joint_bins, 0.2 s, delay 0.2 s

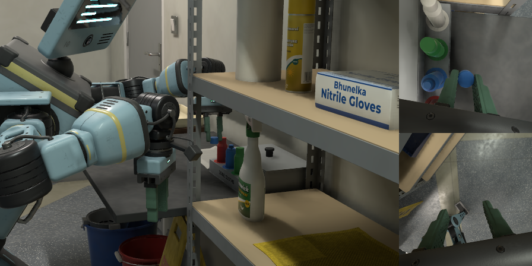R joints 123 94 -74 130 100 -102 62, 342 -428 135, 1 -1 -100, -42 -91 0, 55. L joints 116 35 -64 86 -85 95 141, 583 152 146, 0 -35 -94, -100 1 0, 24. Torso joints 310. Base. Camera 197 -1641 576, 18 96 -22, 98 -19 1

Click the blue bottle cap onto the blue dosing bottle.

128 128 128 128 128 128 128 127 132 120 127 102 125 130 111 0 128 128 128 128
